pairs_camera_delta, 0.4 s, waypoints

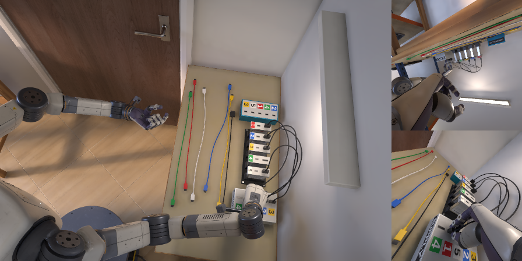R 200 252 1118, 7 35 93, 29 -90 32, 2, tips 13 37 124, 25 52 126, 7 55 125, -10 43 56, -22 42 51. L -128 -74 1158, 69 -31 -66, -58 -78 -25, 10, tips 15 -29 124, 16 -65 125, 6 -44 74, -10 -40 66, -21 -39 59. Base. Camera 2000, 4 -40 -91

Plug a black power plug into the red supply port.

R: position x=+0 y=+14 z=+23 rotation rx=-1.0 ry=-1.4 rz=+0.3 grip=-2 thumb thumb_x=+8 thumb_y=+41 thumb_z=-22 index index_x=-8 index_y=-23 index_z=-12 middle middle_x=-3 middle_y=-20 middle_z=-11 ring ring_x=+0 ring_y=+0 ring_z=+0 little little_x=+1 little_y=-1 little_z=+1 | L: position x=+5 y=+1 z=+2 rotation rx=+0.0 ry=-0.3 rz=+0.2 grip=-1 thumb thumb_x=+0 thumb_y=+1 thumb_z=+0 index index_x=+0 index_y=+0 index_z=+0 middle middle_x=+0 middle_y=+0 middle_z=+0 ring ring_x=+0 ring_y=+0 ring_z=+0 little little_x=+0 little_y=+0 little_z=+0
